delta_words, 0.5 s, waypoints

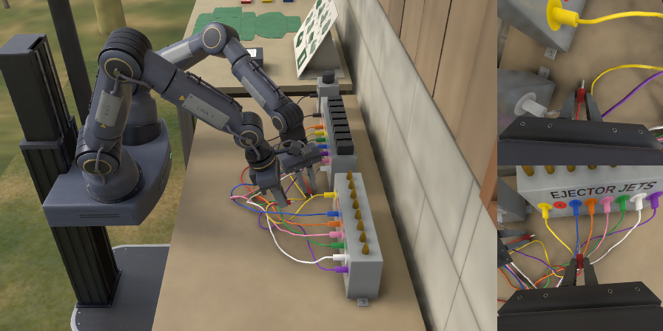R 48 821 975, 34 94 -1, -3 0 -100, 12. L 134 921 1149, 26 94 -20, -94 21 -26, 20. Base. Camera 1741, -3 59 81, 100 4 0

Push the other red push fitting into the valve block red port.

R right 0 tipaway 0 close 12 L down 3 close 20 B500500500
